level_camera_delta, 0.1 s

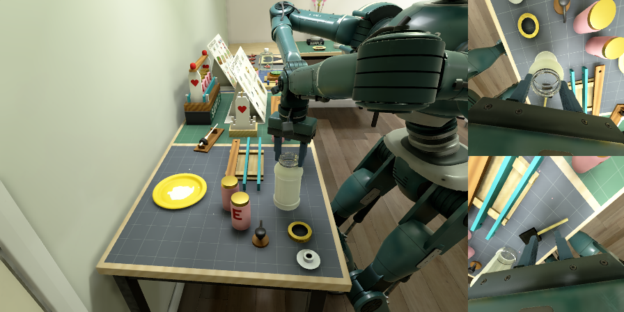R 169 443 798, 0 100 0, 66 0 75, 34. L 126 407 600, 0 100 0, -86 0 51, 54. Base. Camera 1316, -3 54 84, 100 5 0

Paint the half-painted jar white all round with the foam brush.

R500503499500501500500 L500496500500500500490 B500500500
